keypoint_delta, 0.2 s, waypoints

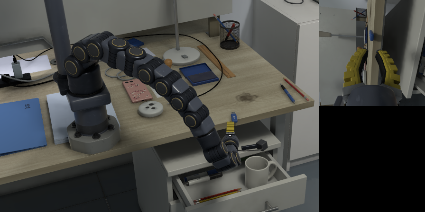R 157 901 1312, 13 9 99, -1 100 -9, 17. Camera 1170, -4 52 85, 100 7 0

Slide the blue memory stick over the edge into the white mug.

R503501513500485501500515498
